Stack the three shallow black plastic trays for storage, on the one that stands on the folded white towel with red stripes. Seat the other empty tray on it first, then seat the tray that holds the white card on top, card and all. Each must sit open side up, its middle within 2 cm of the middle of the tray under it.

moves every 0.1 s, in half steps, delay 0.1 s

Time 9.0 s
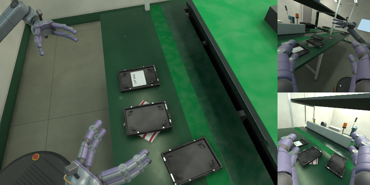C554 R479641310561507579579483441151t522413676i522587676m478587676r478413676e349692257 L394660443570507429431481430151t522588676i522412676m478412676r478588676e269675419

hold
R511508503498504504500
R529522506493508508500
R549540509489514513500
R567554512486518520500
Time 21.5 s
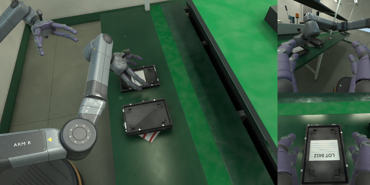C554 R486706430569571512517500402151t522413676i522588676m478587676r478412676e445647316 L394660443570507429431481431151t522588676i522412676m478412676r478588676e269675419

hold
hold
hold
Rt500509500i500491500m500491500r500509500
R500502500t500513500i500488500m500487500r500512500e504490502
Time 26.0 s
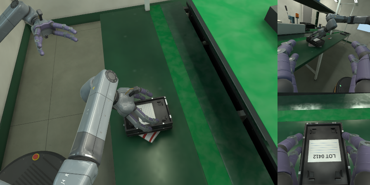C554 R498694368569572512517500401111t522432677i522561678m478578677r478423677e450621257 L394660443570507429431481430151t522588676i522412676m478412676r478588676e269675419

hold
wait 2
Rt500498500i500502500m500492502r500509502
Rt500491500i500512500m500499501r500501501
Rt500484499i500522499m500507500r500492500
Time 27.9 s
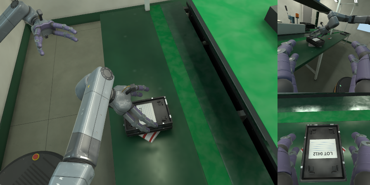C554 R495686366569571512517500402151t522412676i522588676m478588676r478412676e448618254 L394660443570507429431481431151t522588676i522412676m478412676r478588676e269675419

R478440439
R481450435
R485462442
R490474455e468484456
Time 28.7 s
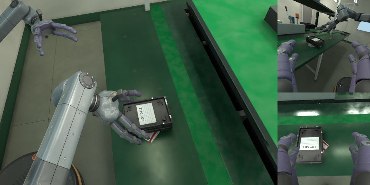C554 R488669347569571512517500402151t522412676i522588676m478588676r478412676e436606234 L394660443570507429431481431151t522588676i522412676m478412676r478588676e269675419

hold
hold
hold
hold
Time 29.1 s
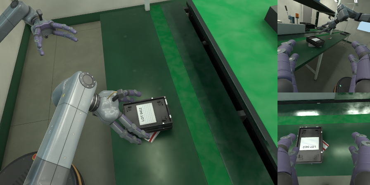C554 R488669347569572512517500401151t522412676i522588676m478588676r478412676e436606234 L394660443570507429431481431151t522588676i522412676m478412676r478588676e269675419

hold
hold
hold
hold
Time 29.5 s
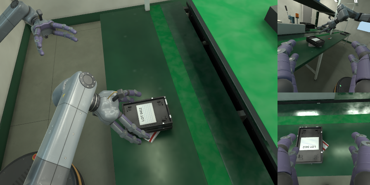C554 R488669347569572512517500401151t522412676i522588676m478588676r478412676e436606234 L394660443570507429431481431151t522588676i522412676m478412676r478588676e269675419

done
